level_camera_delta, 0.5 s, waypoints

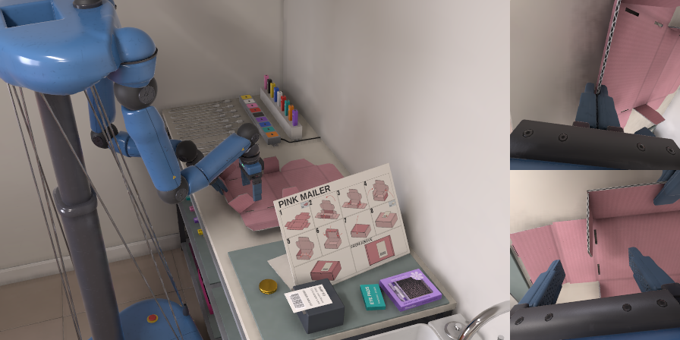R -37 1136 1642, 2 100 1, -38 0 92, 94. L -145 1189 1721, 51 85 17, 81 -53 26, 6. Base. Camera 1238, -1 54 84, 100 2 0

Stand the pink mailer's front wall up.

R560494518499431495500 L517494506487500538494 B500500500
